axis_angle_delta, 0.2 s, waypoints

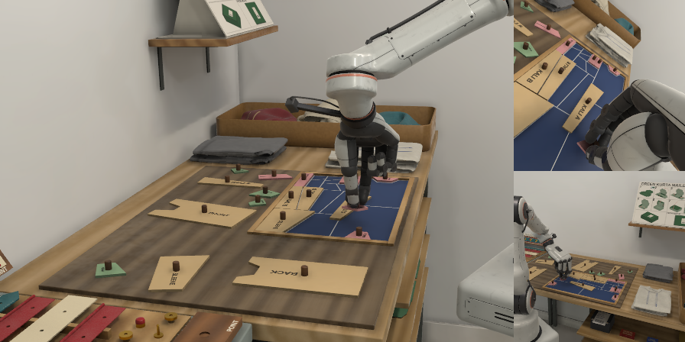R 411 172 74, 0 0 -100, 35 -94 0, 2, tips 22 53 176, 34 75 178, 9 78 178, -14 57 89, -30 56 81. Base. Camera -323 1276 503, 65 -71 -27, -75 -66 -3

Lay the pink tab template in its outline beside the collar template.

position: 4.0 -3.5 0.6; rotation: 0.00 -0.04 1.00 6.7; gripper: 0.0; thumb: 0.0 0.2 0.0; index: 0.0 -0.2 0.0; middle: 0.0 -0.1 -0.1; ring: 0.0 0.0 0.0; little: 0.0 0.0 0.0
base: 0.0 0.0 0.0
